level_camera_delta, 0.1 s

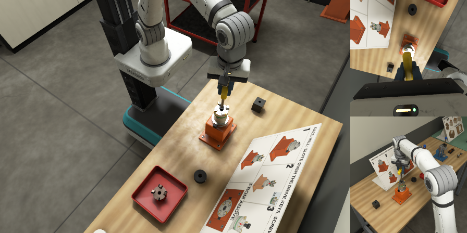R 112 583 461, 0 100 1, -97 0 22, 17. Base. Camera 864, -7 84 54, 100 8 0

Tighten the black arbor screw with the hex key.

R501499500500558500483 B500500500
